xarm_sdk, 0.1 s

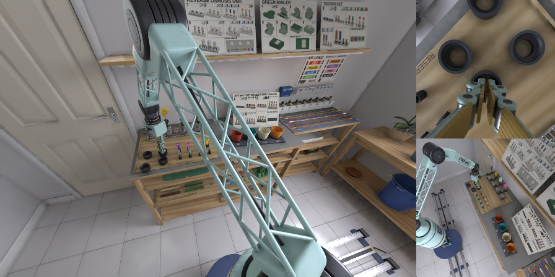R 812 336 52, 0 0 -100, 79 61 0, 5. Camera 62 190 744, 74 -18 -65, -24 -97 0
arm.set_servo_cartesian([812.4, 336.0, 52.3, -179.8, -0.1, 127.9])
arm.set_gripper_position(23)

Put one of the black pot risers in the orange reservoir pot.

arm.set_servo_cartesian([813.4, 335.7, 44.3, -180.1, 0.0, 127.9])
arm.set_gripper_position(36)
